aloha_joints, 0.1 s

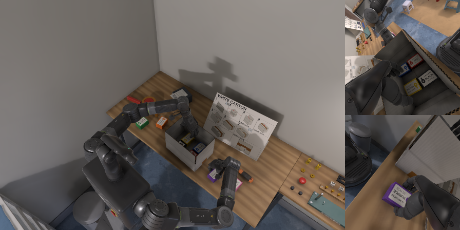R joints 55 38 -59 73 87 -74 -64, 502 -205 828, -1 -14 -99, 3 99 -14, 50, tips 16 14 124, 21 79 125, 4 79 125, -12 78 121, -27 75 109. L joints 78 20 -69 68 88 -85 -47, 537 72 977, 1 26 -96, 3 96 26, 75, tips 15 -1 124, 21 -92 125, 4 -92 125, -12 -93 121, -27 -93 108. Torso joints 328. Base. Camera -134 -522 2273, 42 45 -78, 70 -71 -3
[1.367, 0.351, -1.212, 1.190, 1.541, -1.480, -0.812, 0.79, 0.015, -0.001, 0.124, 0.021, -0.092, 0.125, 0.004, -0.092, 0.125, -0.012, -0.093, 0.121, -0.027, -0.093, 0.108, 0.954, 0.655, -1.030, 1.280, 1.518, -1.296, -1.116, 0.52, 0.016, 0.014, 0.124, 0.021, 0.079, 0.125, 0.004, 0.079, 0.125, -0.012, 0.078, 0.121, -0.027, 0.075, 0.109, 0.328, 0.000, 0.000, 0.000]

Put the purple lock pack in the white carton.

[1.447, 0.386, -1.154, 1.230, 1.599, -1.592, -0.774, 0.79, 0.015, -0.001, 0.124, 0.021, -0.092, 0.125, 0.004, -0.092, 0.125, -0.012, -0.093, 0.121, -0.027, -0.094, 0.107, 0.955, 0.655, -1.030, 1.280, 1.517, -1.296, -1.115, 0.37, 0.016, 0.031, 0.121, 0.021, 0.069, 0.124, 0.004, 0.072, 0.124, -0.012, 0.075, 0.121, -0.027, 0.075, 0.109, 0.328, 0.000, 0.000, 0.000]
